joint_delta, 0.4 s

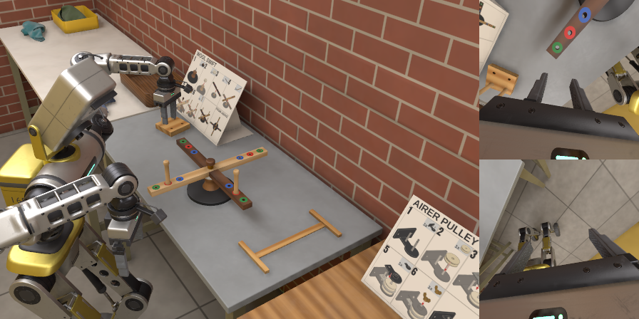R joints -8 123 34 115 -51 95 -141, 322 -297 285, 0 0 -100, 0 -100 0, 110. L joints 49 125 -44 115 115 -89 -22, 229 493 201, 0 -1 -100, -38 -93 1, 44. Torso joints 357. Base. Camera 645 -1078 1093, -8 83 -56, 100 10 1

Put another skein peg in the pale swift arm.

R500500500501500500500500 L516519391353474518447500 B500500500
